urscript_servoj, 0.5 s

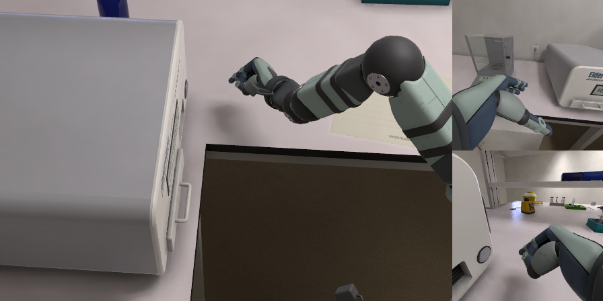R joints 141 22 -25 109 22 35 79, 513 -570 95, 76 -16 -63, -9 -99 14, 0, tips 17 37 68, 15 39 104, 5 36 63, -9 34 55. L joints 143 27 76 137 65 22 68, 442 3 235, 36 -71 -61, -90 -43 -2, 81, tips 13 10 103, 18 -89 104, 3 -89 105, -11 -90 102. Torso joints 701. Camera 464 431 1284, 4 -57 -82, -100 -7 0
servoj([2.4629, 0.3879, -0.4387, 1.8944, 0.3811, 0.6075, 1.3723]) # right
rq_move(255) # right
set_thumb([0.017, 0.037, 0.068]) # right
set_index([0.015, 0.039, 0.104]) # right
set_middle([0.005, 0.036, 0.063]) # right
set_ring([-0.009, 0.034, 0.055]) # right
servoj([2.5001, 0.4713, 1.3350, 2.3919, 1.1358, 0.3819, 1.1888]) # left
rq_move(0) # left
set_thumb([0.013, 0.010, 0.103]) # left
set_index([0.018, -0.089, 0.104]) # left
set_middle([0.003, -0.089, 0.105]) # left
set_ring([-0.011, -0.090, 0.102]) # left
set_torso([0.701])

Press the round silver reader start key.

servoj([2.4769, 0.3873, -0.4486, 1.9089, 0.3747, 0.6108, 1.3657]) # right
set_index([0.014, 0.041, 0.105]) # right
